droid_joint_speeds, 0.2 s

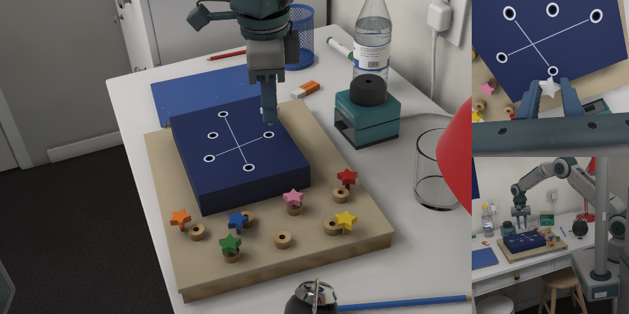R joints -43 48 1 73 -1 59 47, 516 430 124, 0 0 -100, 5 100 0, 26. Torso joints 477. Camera 499 -233 554, -5 79 -61, 100 -1 -10

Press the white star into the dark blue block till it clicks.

[0.00, 0.04, 0.02, -0.04, -0.01, 0.01, -0.06, 1.00, 0.000]
